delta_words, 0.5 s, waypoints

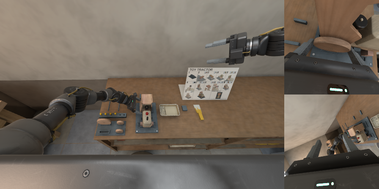R 315 291 436, -75 50 43, 43 86 -25, 70. L -15 778 419, 70 71 1, 2 0 -100, 110. Base. Head 0 55. Camera 1623, 0 82 57, 100 0 0

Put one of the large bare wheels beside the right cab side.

R right 0 L left 2 up 62 near 1 tipaway 0 B500500500
